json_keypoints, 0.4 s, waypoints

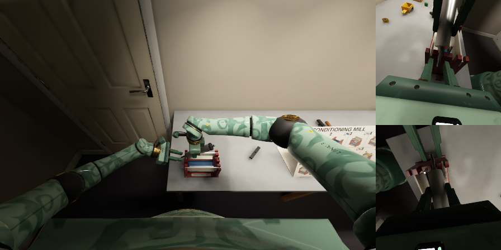R 409 -34 148, 0 -4 -100, 100 0 0, 34. L 408 43 99, 1 -88 -47, -100 0 -2, 25. Base. Head 0 50. Camera 101 0 733, 64 0 -77, 0 -100 0
{"right": {"points": [409.1, -28.2, 268.1, 381.6, -33.7, 148.3, 436.1, -33.5, 148.1]}, "left": {"points": [407.2, 149.3, 155.4, 385.8, 43.1, 98.9, 431.2, 43.2, 99.8]}, "base": [0.0, 0.0, 0.000], "head": [0.001, 0.872]}

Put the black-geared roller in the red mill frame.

{"right": {"points": [408.2, -60.6, 266.1, 399.0, -41.7, 147.5, 419.7, -41.9, 147.7]}, "left": {"points": [408.5, 155.8, 198.5, 386.7, 56.6, 130.7, 432.2, 56.8, 131.1]}, "base": [0.1, 0.1, 0.000], "head": [0.001, 0.871]}
